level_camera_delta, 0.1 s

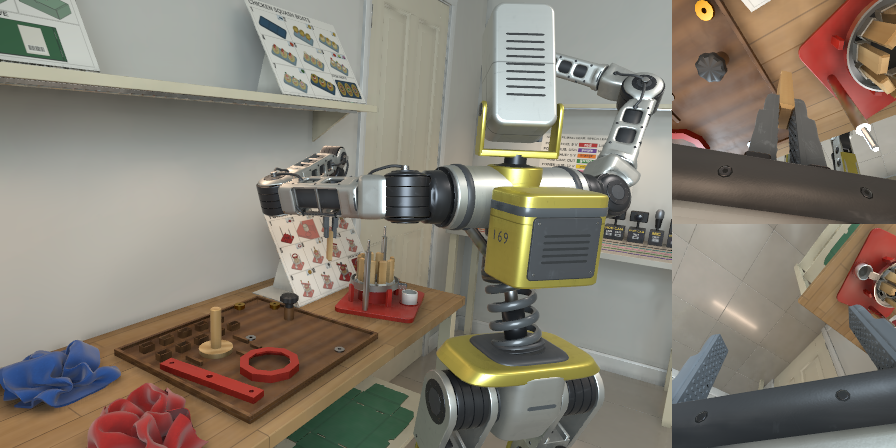R 502 4 1338, 0 100 0, -97 0 -26, 110. L -5 287 1307, 0 100 -1, 97 0 25, 11. Base. Camera 522, 1 20 98, 100 -4 0

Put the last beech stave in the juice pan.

R500500500500500500500 L552497537501487500489 B500500500
